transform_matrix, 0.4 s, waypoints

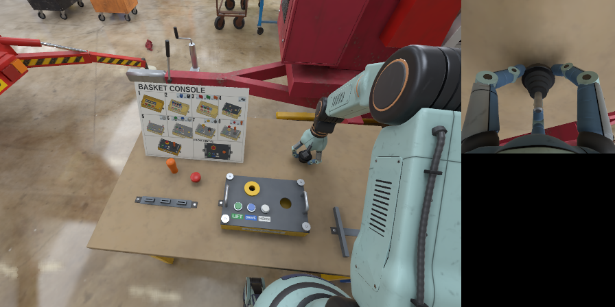R 524 -47 31, 0 0 -100, 86 50 0, 49, tips 0 -32 147, 28 16 146, -30 18 147. Base. Camera 41 217 701, 57 5 -82, 10 -100 0
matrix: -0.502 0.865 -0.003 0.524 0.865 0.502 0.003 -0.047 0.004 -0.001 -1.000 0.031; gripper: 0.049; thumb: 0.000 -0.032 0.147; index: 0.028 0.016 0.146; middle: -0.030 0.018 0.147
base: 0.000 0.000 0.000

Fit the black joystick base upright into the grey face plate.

matrix: -0.502 0.865 -0.003 0.524 0.865 0.502 0.003 -0.047 0.004 -0.001 -1.000 0.039; gripper: 0.034; thumb: 0.000 -0.006 0.136; index: -0.001 -0.001 0.132; middle: 0.000 -0.001 0.131
